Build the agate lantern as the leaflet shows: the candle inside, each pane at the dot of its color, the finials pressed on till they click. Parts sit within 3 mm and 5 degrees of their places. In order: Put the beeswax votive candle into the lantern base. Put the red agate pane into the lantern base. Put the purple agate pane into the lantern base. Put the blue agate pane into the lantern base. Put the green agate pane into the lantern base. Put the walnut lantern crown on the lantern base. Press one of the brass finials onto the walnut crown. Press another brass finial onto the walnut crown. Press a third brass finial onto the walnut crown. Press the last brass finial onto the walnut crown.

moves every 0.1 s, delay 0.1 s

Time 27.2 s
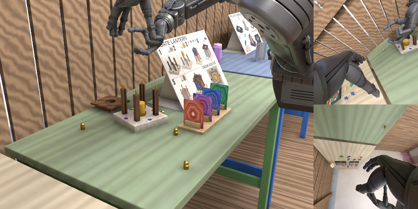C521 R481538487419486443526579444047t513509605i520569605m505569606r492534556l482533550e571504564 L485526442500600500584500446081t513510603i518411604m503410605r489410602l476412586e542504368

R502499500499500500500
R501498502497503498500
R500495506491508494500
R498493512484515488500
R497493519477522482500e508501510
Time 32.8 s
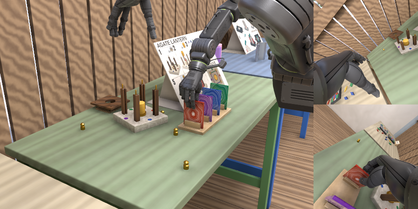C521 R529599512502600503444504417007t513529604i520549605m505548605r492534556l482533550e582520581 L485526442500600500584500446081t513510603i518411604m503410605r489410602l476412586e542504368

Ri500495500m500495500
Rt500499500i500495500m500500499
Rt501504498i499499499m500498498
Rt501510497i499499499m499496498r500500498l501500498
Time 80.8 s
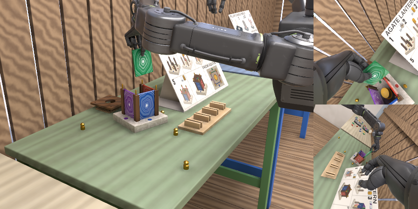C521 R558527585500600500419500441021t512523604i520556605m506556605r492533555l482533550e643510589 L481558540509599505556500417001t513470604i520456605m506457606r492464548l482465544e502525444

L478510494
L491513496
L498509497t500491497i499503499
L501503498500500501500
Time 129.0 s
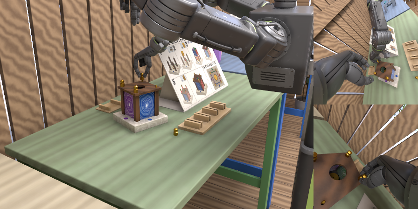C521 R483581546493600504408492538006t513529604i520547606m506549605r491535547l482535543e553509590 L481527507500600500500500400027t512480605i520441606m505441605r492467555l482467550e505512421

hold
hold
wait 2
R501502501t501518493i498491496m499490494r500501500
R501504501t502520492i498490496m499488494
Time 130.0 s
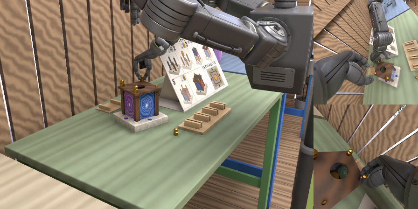C521 R483583546493600504408492538005t512529604i521546605m506549605r492536547l482535543e552510590 L481527507500600500500500400027t512480605i520441606m505441605r492467555l482467550e505512421

hold
R501507500
hold
hold
R501505501t501510497i499495498m499494497
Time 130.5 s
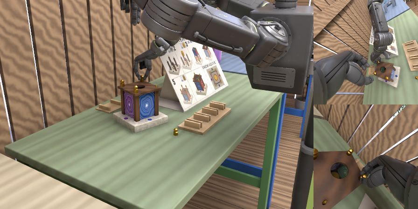C521 R483584546492600504408491539005t512530604i521546605m506549605r492536547l482535543e552511590 L481527507500600500500500400027t512480605i520441606m505441605r492467555l482467550e505512421

R501503501t500499500i500499500m500499500
R501502501i500501500m500501500e500498498
R501500501t500499500i500502500m500502500
R502498500t500499500i500503500m500503500
R502495500t500499500i500503500m500503501
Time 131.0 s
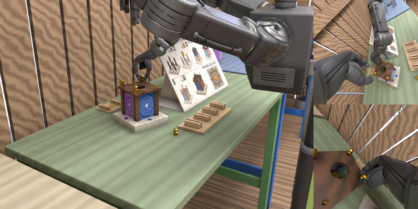C521 R483584546493600504408492538010t512527604i521547605m506550605r492536547l482535543e552510590 L481527507500600500500500400027t512480605i520441606m505441605r492467555l482467550e505512421

R502488500t501492500i499512500m500508501r500500501l500500501
R503480499500499500500m500507500r500497503l500498505
R509476490500497500500t500495500i499507500r500498505l500499504
R516478478500494499500r500499503l500499502
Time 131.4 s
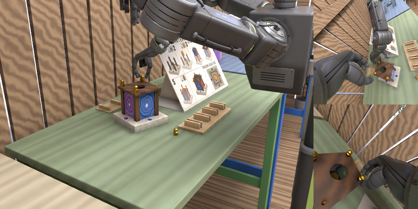C521 R484581546493600504408492538024t513521604i521557605m506557606r492535549l482534544e553508590 L481527507500600500500500400027t512480605i520441606m505441605r492467555l482467550e505512421

R525488465499488499500m499501500r500500502l501499502e501489492
R530499457499483498500r500500502l501499502e498493491
R533508453499479498500e495499490
R534513452499478497500r500500502l500500502e492503488
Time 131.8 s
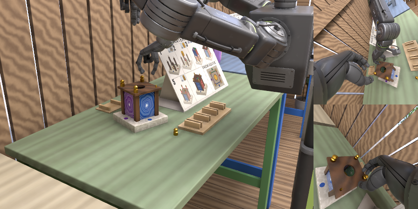C521 R490576536494600502404493527027t512519604i520559605m505559605r492534552l482533548e554504588 L481527507500600500500500400027t512480605i520441606m505441605r492467555l482467550e505512421

R534515451499478497500r500500502
R533516452499478497500
R532521453500478498500
R531527456500478498500
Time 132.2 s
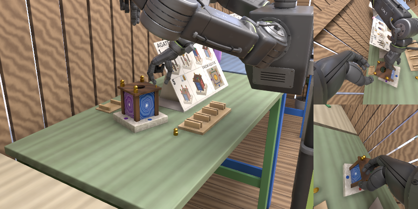C521 R502581519496600501400496501027t512520604i520559605m505559605r492533555l482533550e551505583 L481527507500600500500500400027t512480605i520441606m505441605r492467555l482467550e505512421

R527536463500478498500e482536491
R522543470499478498500e482554500
R515547480499481498500e486559506
R510546488499486498500e491559508
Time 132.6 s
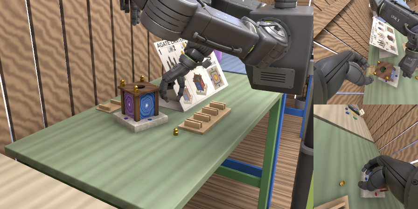C521 R511592505499600501403499474027t512520604i520559605m505559605r492534555l482533550e545516579 L481527506500600500500500400027t512480605i520441606m505441605r492467555l482467550e505512421

R505539495500492499500e495547504
R503530498
R502518500
hold
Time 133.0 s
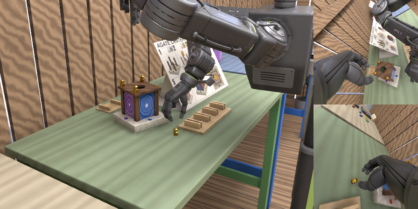C521 R513607502501600501407501462027t512520604i520559605m505559605r492534555l482533550e542533580 L481527507500600500500500400027t512480605i520441606m505441605r492467555l482467550e505512421

hold
hold
hold
R501509502
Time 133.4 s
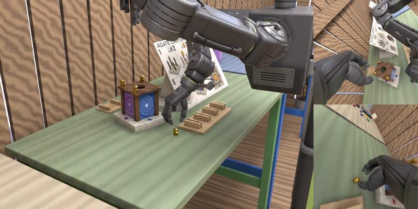C521 R513609502500600501407500462027t512520604i520559605m505559605r492534555l482533550e542535580 L481527507500600500500500400027t512480605i520441606m505441605r492467555l482467550e505512421

R501518502499499501500
R501524502
R501521502
R501514501e501516500
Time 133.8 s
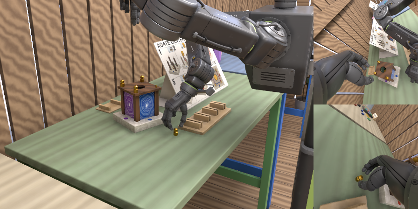C521 R513615502500600500408500461027t512520604i520559605m505559605r492534555l482533550e542539581 L481527507500600500500500400027t512480605i520441606m505441605r492467555l482467550e505512421

Re501511500
hold
hold
hold
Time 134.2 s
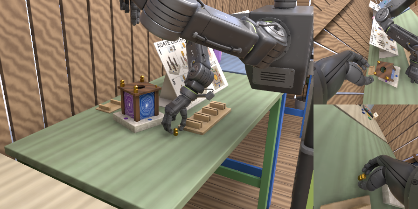C521 R513617502500600500408500461027t512520604i520559605m505559605r492534555l482533550e543543581 L481527507500600500500500400027t512480605i520441606m505441605r492467555l482467550e505512421

Rt500505500i500494500m500495500
hold
Rt500505500i500494500m500495500
Rt500504500i500494500m500495500
Rt500504500i500494500m500495500
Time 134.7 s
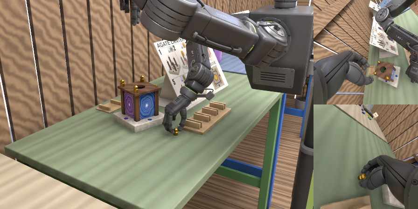C521 R513617502500600500408500461017t512524604i520553606m505555605r492534555l482533550e543543581 L481527507500600500500500400027t512480605i520441606m505441605r492467555l482467550e505512421

Rt500504500i500494500m500495500
Rt500502500i500495500m500495500
Rt500499500i499499499m500495500
Rm500495500
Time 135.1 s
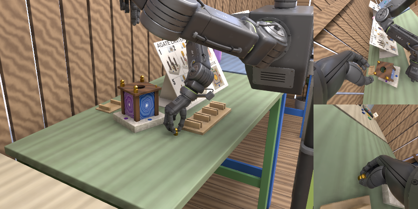C521 R513617502500600500408500461009t512527605i521548606m505549605r492534555l482533550e543543581 L481527507500600500500500400027t512480605i520441606m505441605r492467555l482467550e505512421

R502500501t501507498i499495498m500499499
Rt502513496i499493498m500499498r500501498l501501498
Rt501514497m500499498r500500497
R501494500t501511497m500497498
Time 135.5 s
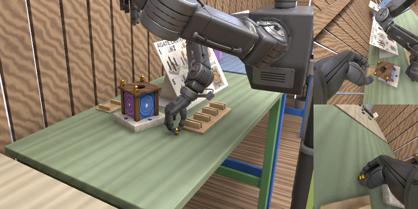C521 R513617502500600500408500461008t512527604i520547606m505547605r492534555l482533550e543543581 L481527507500600500500500400027t512480605i520441606m505441605r492467555l482467550e505512421

R501486500i498493498m500496498r500500498l500500498
R500474501r500500498l500500498
R500464504r500500498
R496455509e505465510
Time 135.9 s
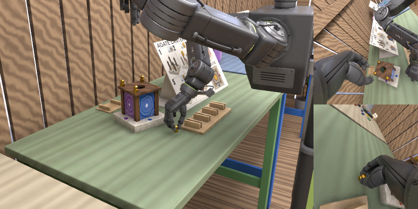C521 R513613502500600500408499461007t512528604i520547606m505548605r492534552l482533547e543541582 L481527507500600500500500400027t512480605i520441606m505441605r492467555l482467550e505512421

R492450515t502510497i499492497r500500498l500500498e509458515
R487449523t502511497i498492497m500495498r500500498
R483452530t503513496i498491497r500500498
R479456536m499494497r500501498l500501498
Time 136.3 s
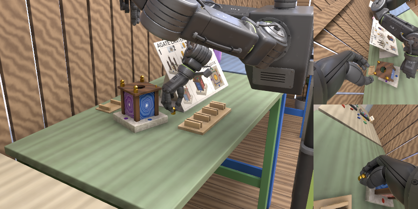C521 R510597507499600500408499461006t512528604i521547606m505548605r492534549l482534545e546528587 L481527507500600500500500400027t512480605i520441606m505441605r492467555l482467550e505512421

R477459539501501499500t502512497i498492498m499495498
R477464539t502510497i498493498m500496498
R479469537r499501499l500501499
R483480530t502511496i498492497m500496498
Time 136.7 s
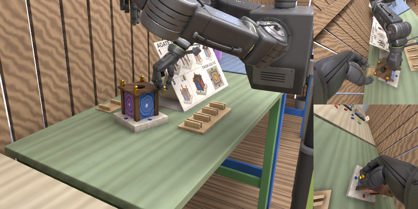C521 R502583520500600500408500462006t512528605i521547606m505547605r492534548l482534543e553518596 L481527507500600500500500400027t512480605i520441606m505441605r492467555l482467550e505512421

R488493522t502512496r500501500
R493502513t502511496r500501500e504501506
Rt502510497i498493497m500497498e501501502
hold
